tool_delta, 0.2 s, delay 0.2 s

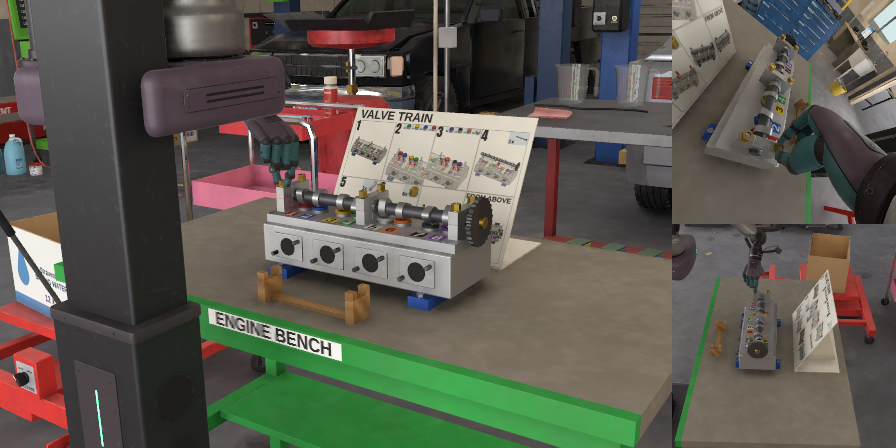R -111 326 1494, 1 100 0, 69 -1 -73, 2, tips 12 35 124, 16 59 126, 7 45 63, -10 43 56, -22 42 51. Base. Camera 499, -1 27 96, 100 3 0

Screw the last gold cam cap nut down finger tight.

R498499499500499500515t501491500i499511498m500499505r500496504l501497503 B500500500
